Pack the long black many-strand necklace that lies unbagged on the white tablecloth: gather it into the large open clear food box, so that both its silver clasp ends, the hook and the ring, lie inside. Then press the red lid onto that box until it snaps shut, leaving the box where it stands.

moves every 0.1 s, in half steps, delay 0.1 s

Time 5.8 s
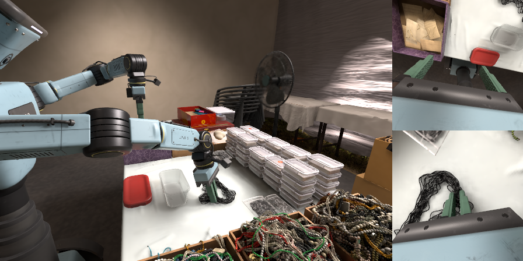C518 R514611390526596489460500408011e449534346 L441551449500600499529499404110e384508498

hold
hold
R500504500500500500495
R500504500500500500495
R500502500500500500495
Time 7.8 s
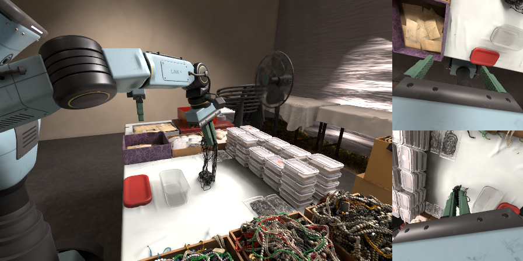C518 R511556394528596509435526429008e448503332 L441551449500600499529499404110e384508498

R492392511519520498500
R494392511517520497500
R494390511517520497500e476456507
R493392513519520498500e475456511
R492392511519520498500e475462513
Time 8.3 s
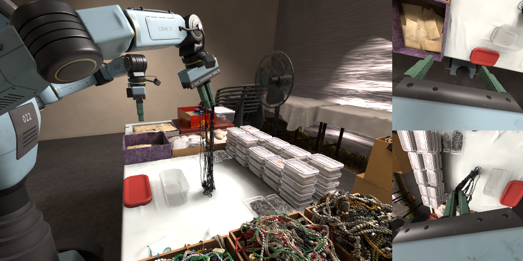C518 R509526397533592520424538448007e443491331 L441551449500600499529499404110e384508498

R488392510519520498500e474464515
R484392509519520498500e472464515
R474396507517520497500e471464510
R467402503515518497500e469462502
R458414504515514497500e469462494
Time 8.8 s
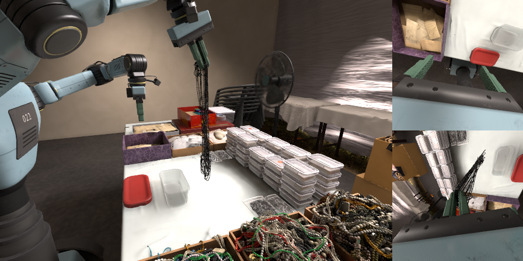C518 R504497399539588528417547471007e436481335 L441551449500600499529499404110e384508498

R453426503511512498500e470464488
R453444501506508499500e475470485
R453458501504504499500e477474481
R453476499
R451484498
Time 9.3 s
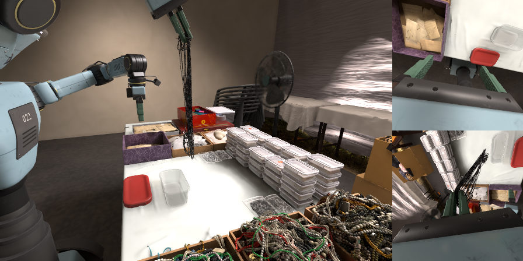C518 R491480400543585531416550481007e429472332 L441551449500600499529499404110e384508498

R453492501
R457498501
R467500499
R478500500
R488500500
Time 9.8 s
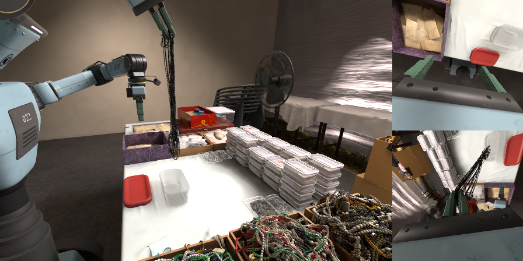C518 R480479400543585531416550481007e425468325 L441551449500600499529499404110e384508498

hold
hold
hold
hold
hold
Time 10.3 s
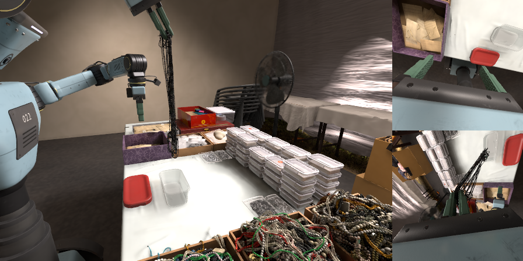C518 R479479400543585531416550481007e425468324 L441551449500600499529499404110e384508498

hold
hold
hold
R500514502500502502500
R500534502499502504500
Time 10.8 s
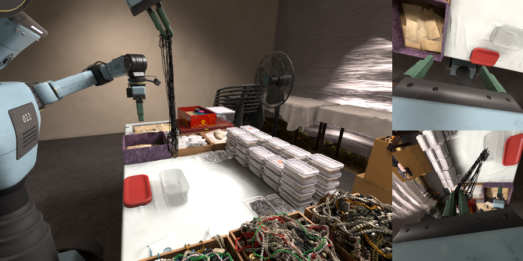C518 R479479400543585531415550481007e425468324 L441551449500600499529499404110e384508498

R502554502497500505500e511508488
R502568502494500507500e513510488
R500578502494500509500e519516488
R500582500494500509500e521520488
R500584498494500509500e520522490
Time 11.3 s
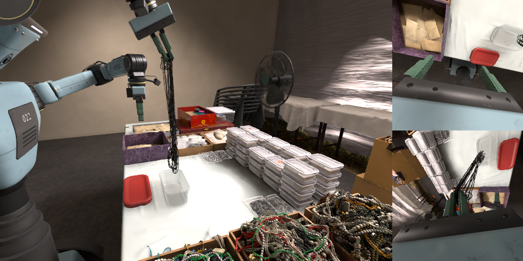C518 R479497400537589527412543479007e428471321 L441551449500600499529499404110e384508498

R498584500494500509500
R498584500494500509500
R500584500494500509500
R500584500494500509500
R498584500492500509500e519522508
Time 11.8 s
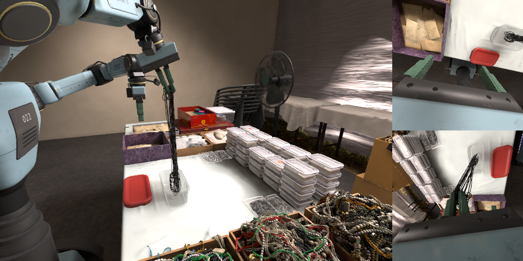C518 R479520400530593522409534477007e435478319 L441551449500600499529499404110e384508498

R498584500492500509500e518522512
R498582502494500511500e520526512
R500584500494500511500e520530512
R500584500494500509500
R498584500494500509500
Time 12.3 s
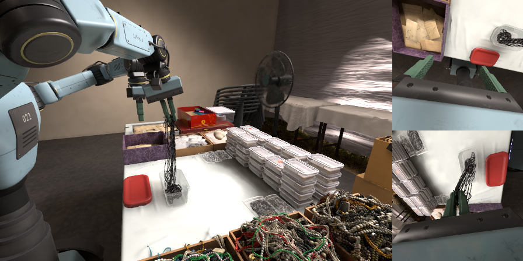C518 R479544400521596516406524475007e440485322 L441551449500600499529499404110e384508498

R498584500494500509500
R500584500492500509500
R500584500492500509500e518536524
R500584500494500509500e516536524
R498582500494500509500
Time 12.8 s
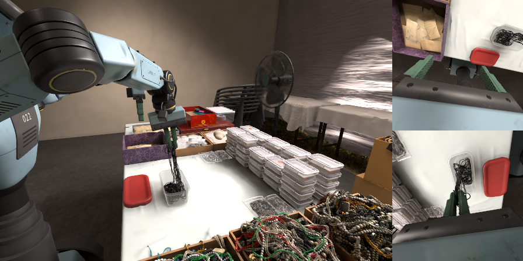C518 R479567400513599510405515474007e446495326 L441551449500600499529499404110e384508498

R498580500494500509500
R500574500494500509500
R500570500494500507500
R500566500494500507500
R500566500494500507500e505538526
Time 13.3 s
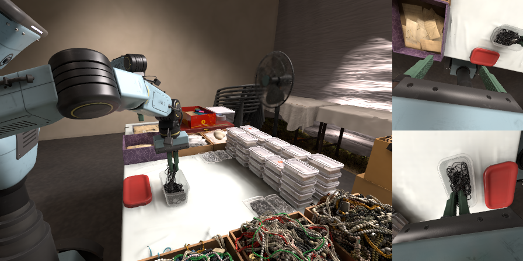C518 R478588401505600504404506473007e450508332 L441551449500600499529499404110e384508498

R500562502494500507500
R500550502
R498536500497500504500
R498518498
R500504500
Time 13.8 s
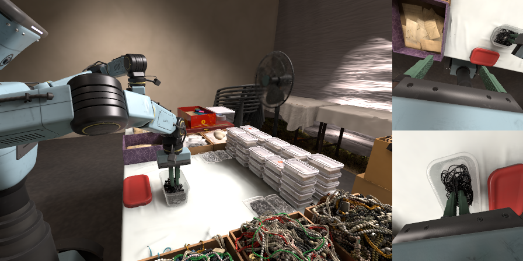C518 R478602401500600500404500473007e451517337 L441551449500600499529499404110e384508498

hold
hold
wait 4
R500500500500500500528
hold
hold
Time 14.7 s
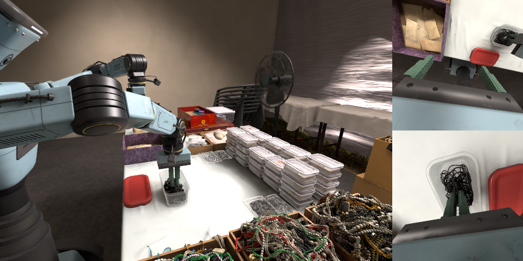C518 R478602401500600501404500473014e451518337 L441551449500600499529499404110e384508498

hold
hold
hold
R500496500
R500490500
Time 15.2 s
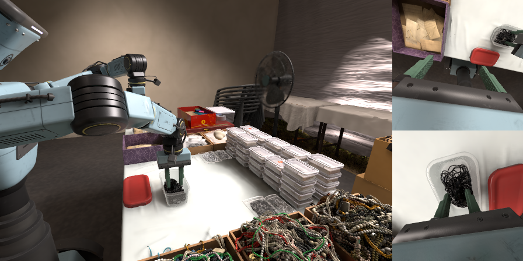C518 R478602401500600500404500473035e451518337 L441551449500600499529499404110e384508498

R500478500
R500466500
R500460500
R500466498
R500476500
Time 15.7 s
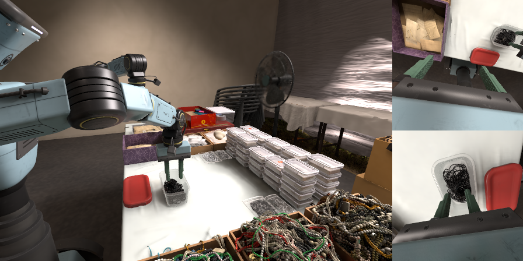C518 R478594401500600501404500473035e450514336 L441551449500600499529499404110e384508498

R500488500
hold
R500500500
hold
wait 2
R481500502500500500540e498488502
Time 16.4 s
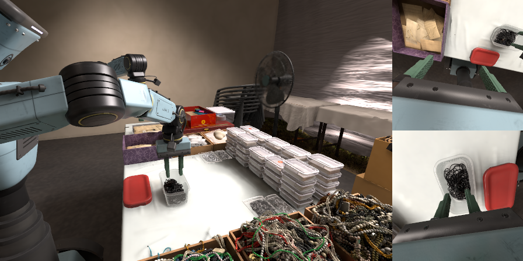C518 R478591401500600500404500473035e450512335 L441551449500600499529499404110e384508498

R458500504502498500540e497480495
R433498507504498501540e496476489
R413500507504498501540e494472489
R398500510504498501537e493472494
R396502509505498503500e492474500
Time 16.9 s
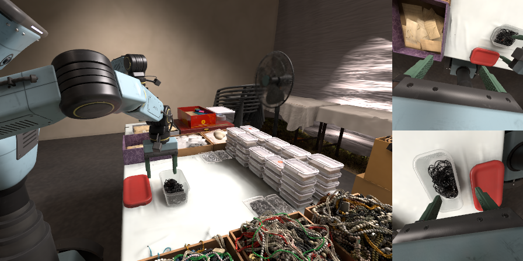C518 R465591402500600503404500472087e449507334 L441551449500600499529499404110e384508498

R408520510
R427540508504498503500
R456544503
R485536501
R498522500e500506510
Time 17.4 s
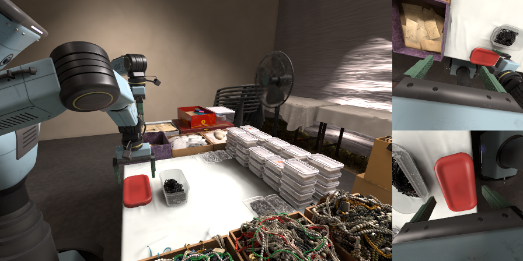C518 R443598404498600506405500470110e448505337 L441551449500600499529499404110e384508498

R500510500
hold
hold
hold
R500516502500502500500e495496515
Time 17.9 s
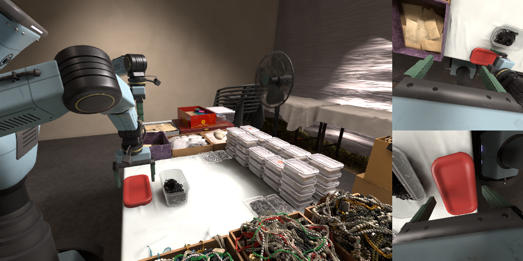C518 R443601404498600506405500470110e448506338 L441551449500600499529499404110e384508498

R499530504e490492529
R499534504500502498500e490496531
R502530502e493502523
R500526502e496506518
R500522502e497506514
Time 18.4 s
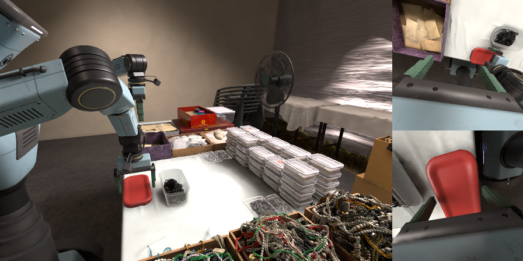C518 R443609405498600506404500472110e446506344 L441551449500600499529499404110e384508498

Re498504508
R500504500
hold
hold
R500500500500500500460
R500500500500500500460
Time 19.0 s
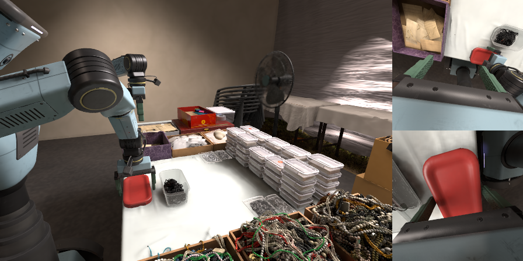C518 R443611405498600506404500471110e446507346 L441551449500600499529499404110e384508498

R500500500500500500460
R500500500500500500490
R500500500500500500490
R500500500500500500490
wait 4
R500480500
R500458500
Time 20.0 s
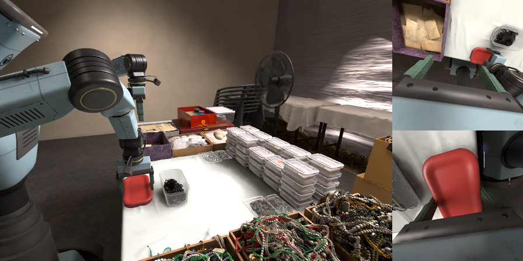C518 R442611405498600506404500471097e446507346 L441551449500600499529499404110e384508498

R500432500
R504414499e490450471
R525410497498500498500e488452471
R550422494495500495500
R580452490493502493500
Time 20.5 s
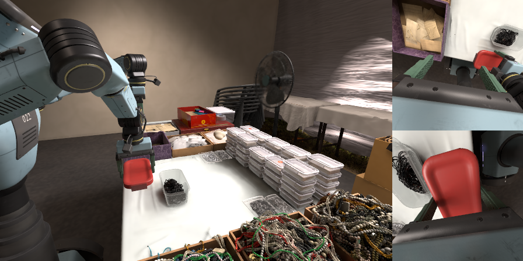C518 R446590405500600506404502471097e444496340 L440551449500600499529499404110e384508498

R600484488492502490500
R602502488492502488500
R596502491494500489500e508522510
R573502492495500493500e504516509
R546502493
